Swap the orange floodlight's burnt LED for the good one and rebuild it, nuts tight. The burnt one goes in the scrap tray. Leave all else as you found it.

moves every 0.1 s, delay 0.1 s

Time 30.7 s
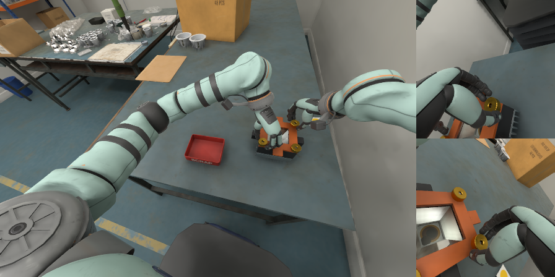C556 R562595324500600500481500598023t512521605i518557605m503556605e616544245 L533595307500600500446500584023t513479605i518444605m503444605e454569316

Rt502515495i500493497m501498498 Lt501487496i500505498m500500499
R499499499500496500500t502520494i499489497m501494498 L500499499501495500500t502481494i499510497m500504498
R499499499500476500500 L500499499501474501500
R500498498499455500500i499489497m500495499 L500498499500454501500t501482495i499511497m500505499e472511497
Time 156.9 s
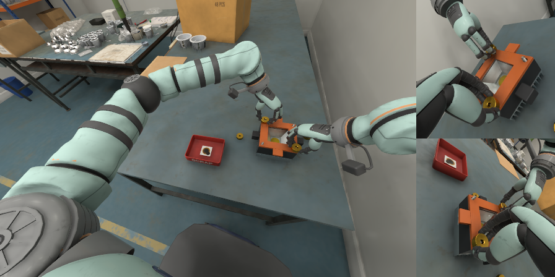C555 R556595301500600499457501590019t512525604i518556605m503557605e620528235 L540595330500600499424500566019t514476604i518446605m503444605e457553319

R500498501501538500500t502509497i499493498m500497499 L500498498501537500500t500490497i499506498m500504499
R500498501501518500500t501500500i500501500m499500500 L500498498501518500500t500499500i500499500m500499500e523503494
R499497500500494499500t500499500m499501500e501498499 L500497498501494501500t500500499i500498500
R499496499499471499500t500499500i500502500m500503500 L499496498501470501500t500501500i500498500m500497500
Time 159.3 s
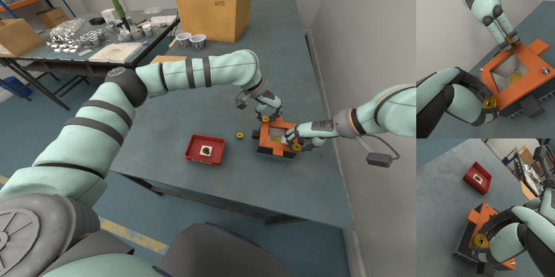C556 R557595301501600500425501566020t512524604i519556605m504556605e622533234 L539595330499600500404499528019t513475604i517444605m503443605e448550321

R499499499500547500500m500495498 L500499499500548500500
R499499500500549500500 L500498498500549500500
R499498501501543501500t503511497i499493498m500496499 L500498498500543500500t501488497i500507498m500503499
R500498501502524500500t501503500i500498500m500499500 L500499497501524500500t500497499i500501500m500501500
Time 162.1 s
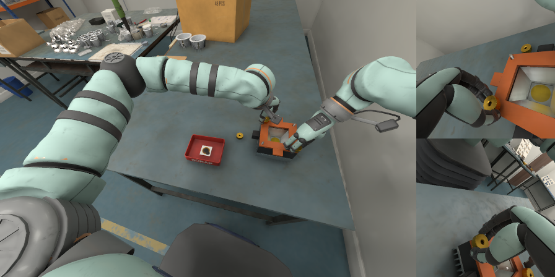C556 R557595301500600500405500469021t513523604i518557605m503557604e614544249 L540595330500600500426500433021t512478604i518444604m504444604e449540320

R499499499500541500500i500488497m500494499 L499499499500540500500t503481494i499511497m500506498
R499498499500552500500t501515496i499490498m500495499e518486470 L499498499500552500500
R499498500500555500500t502512497i499492498m500496499 L499498500500555500500t502483495i500512497
R499499500500554500500t503515495i499490497m501495498 L499499500500554499500
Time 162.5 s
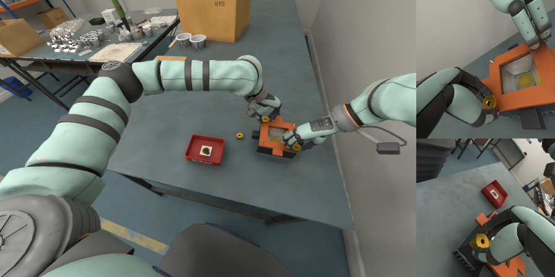C555 R557596302501600500408501540020t512524604i518556605m503557605e621538237 L540596331499600500400498498019t513476604i517444605m503444604e445546321

R499499499500550500500t503517494i499488496 L499499500500551499500
R499499499500547500500 L500499499500548499500
R499499499500547500500m500494498 L500499499500548500500
R500499500501548500500t502516495i499489497m500494498 L499498499500548500500t500484495
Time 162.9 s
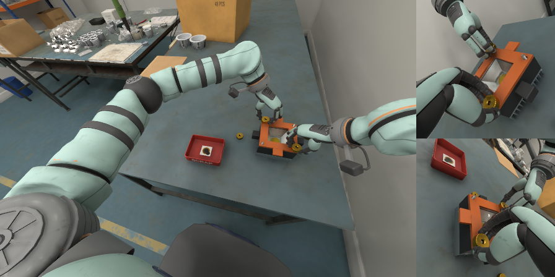C556 R556596301500600499451501587020t512525604i519556605m504557605e621532234 L540596331500600500420500560019t514476604i518444605m503445604e454553320

R500498501502536500500t501508498i499495499m500497499 L499498498501535500500t500492498i499506498m500503499
R500498501501516499500t500499500i500499500m501500500 L499499498501515500500t500501500i500499500m500500499
R500497500500491499500t500499500i500501500m500502500 L499497498501491501500m500499500
R500496499499467500500t500499500i500502500m500502500 L499495499501467501500t500501500i500498500m500498500
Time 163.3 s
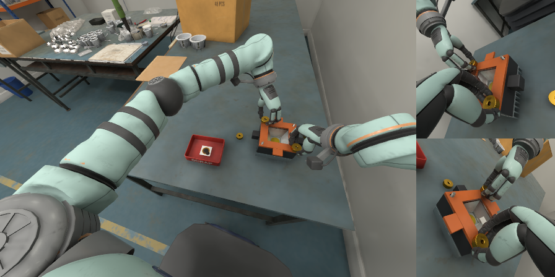C556 R556595301500600500483500598023t512522604i519557605m504558605e619531237 L540595331500600500444500583023t513478604i518443605m503444604e465553317

R500495498499455500500t500499500i500502500m500503500 L499495499500455500500t500501500i500498500m500497500
R500495499501453500500t500497500i500503500m500504500 L499496499500453499500t501502500i500497500m500496500
R500496500501453501500t500494500i499506500m500506500e501519504 L499497499500453500500t500507500i500494500m500494501
R500498501500451501500t500494500 L500498499500450500500t500506500i500496500
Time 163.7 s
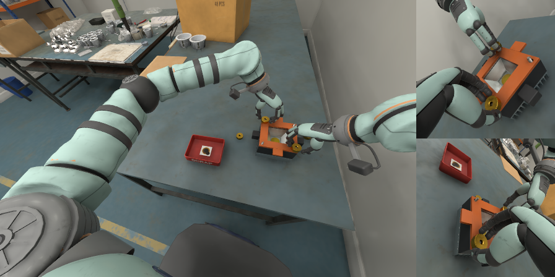C556 R557594301501600499424501564030t512520604i519561605m504562605e622534234 L540594331499600500404499527029t514481604i518439605m503440604e448550320

R500499500500447501500i499503500m500502500 L500499499500447499500i500497500e486479501
R499498499501449501500 L500498499500450499500m500498500
R498498499501455501500t500500501m500500501 L500497499500457499500t500499500m501500500
R499500499500465500500t500506501i500494500m500495501 L500499499500465499500t500493500i500506500m500506500
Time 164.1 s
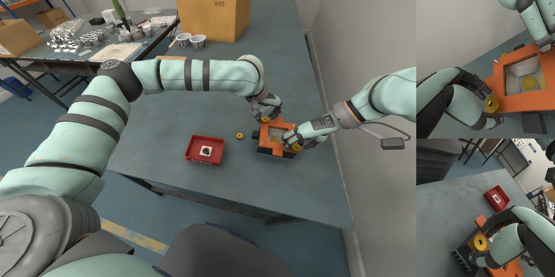C556 R557594302499600500400499495036t512516604i518564605m504564605e617543244 L540595331499600500411499455036t513485604i518436605m503436605e445541321

R499503499500474499500t500511500i500488500m500489500 L500501499500474499500t500488500i500511500m500512500
R499503499500484499500i500488500m500488500 L499502499500484500500i500511500
Rt501506499i500497499m500498499 L499500499500493500500t500496499i499502499m500500499
Rt501512497i500495498m500500499 Lt501490497i499504498m500499499
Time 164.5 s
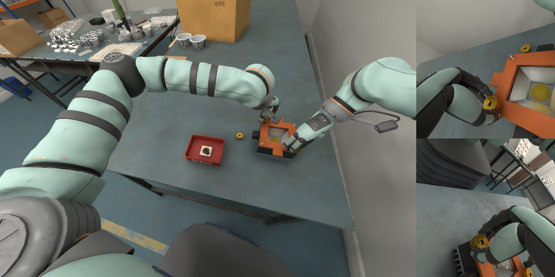C556 R556595301500600500405500469022t512521605i518556606m503556606e614545249 L540595331500600500426500433022t513478605i518444606m503444606e449540320

R500499499t502519493i499491496m500498497 Lt502482494i499508497m501502498
R499499499500515500500t502519493i499490497m500496498 L499499499500515500500i500510497m501504498
R499499499500538500500t502520493i499487496m500494498 L499499499500538501500t502481494i500512497m500506498
R499498499500552500500t502519494e519486470 L499499499500552500500
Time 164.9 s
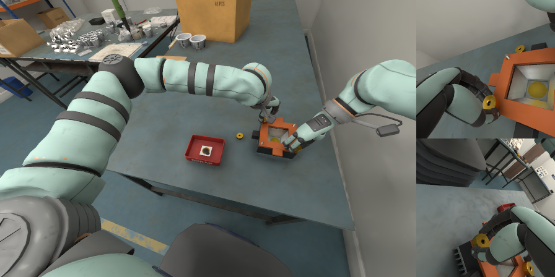C556 R557596301500600500400500496020t513524604i517557605m503557604e617544243 L540596330499600500411499455020t513476604i518444605m503444604e446542321

R499498499500556500500 L499499500500555499500t502483495
R499498500500554500500 L499499501501554499500
R499498500501550500500 L500499500500551499500
R499499499500547500500 L500499499500548500500
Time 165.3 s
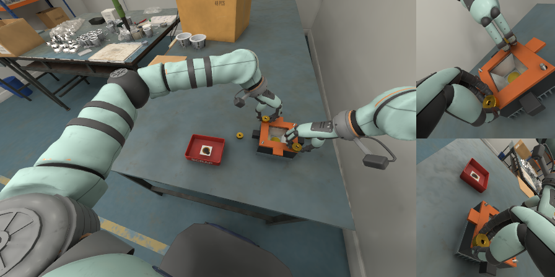C556 R556595301501600500429501570020t513524604i517556605m503557605e622533234 L540595331500600500406500534019t514476604i519444605m503444604e449551320

R500499499500547500500 L499499499500548500500
R500499500501548500500 L499499499501549500500
R500498501501538500500t501509497i500493498m500496499 L500499498501538500500t500491497i499506498m501503499
R501498500501518500500t500499500i500499500m500499500 L500499498501518501500t500501500i500501500m500501500
